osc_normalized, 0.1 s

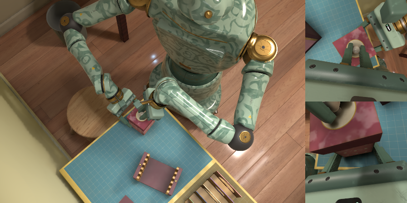R 483 -66 22, 11 71 -70, 99 -14 0, 77. L 480 -32 116, 34 -31 -89, -77 -64 -7, 18. Base. Camera 748 167 1310, -26 -15 -95, -49 87 0

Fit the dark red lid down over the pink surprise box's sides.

[0.000, 0.000, 0.000, 0.000, 0.000, 0.000, -0.40, -0.003, -0.002, -0.016, -0.009, -0.012, 0.009, 0.85, 0.000, 0.000, 0.000]
